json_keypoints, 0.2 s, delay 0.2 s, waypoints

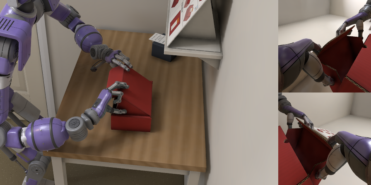R 490 -132 915, 82 49 -30, -3 55 83, 78, tips 13 0 125, 25 92 126, 6 94 125, -10 40 66. L 490 49 916, 83 -48 -30, 2 55 -84, 76, tips 15 -2 125, 24 -92 126, 6 -92 125, -10 -40 65. Base. Camera 612 -1300 1892, -4 78 -63, 99 9 4
{"right": {"points": [392.2, -191.4, 951.1, 491.5, -159.4, 873.9, 488.7, -104.9, 955.8], "thumb": [13.3, -0.2, 124.7], "index": [24.5, 92.2, 125.6], "middle": [6.1, 94.4, 125.3], "ring": [-9.8, 40.2, 66.2]}, "left": {"points": [390.3, 106.0, 951.5, 490.2, 74.9, 875.8, 488.8, 22.5, 955.8], "thumb": [14.6, -1.6, 125.0], "index": [23.8, -92.4, 126.0], "middle": [6.2, -92.1, 125.2], "ring": [-10.3, -40.3, 65.0]}, "base": [0.0, 0.0, 0.000]}

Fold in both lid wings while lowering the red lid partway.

{"right": {"points": [392.0, -192.4, 949.4, 491.5, -158.8, 874.4, 487.9, -106.2, 953.3], "thumb": [16.5, 1.8, 124.4], "index": [23.5, 91.3, 125.6], "middle": [6.2, 93.5, 124.6], "ring": [-9.8, 40.1, 65.8]}, "left": {"points": [389.3, 107.0, 948.9, 489.3, 75.9, 871.8, 486.7, 21.0, 956.0], "thumb": [14.7, 0.8, 124.4], "index": [23.7, -94.4, 125.5], "middle": [6.1, -94.3, 125.2], "ring": [-10.3, -40.4, 66.0]}, "base": [-0.1, 0.0, 0.000]}
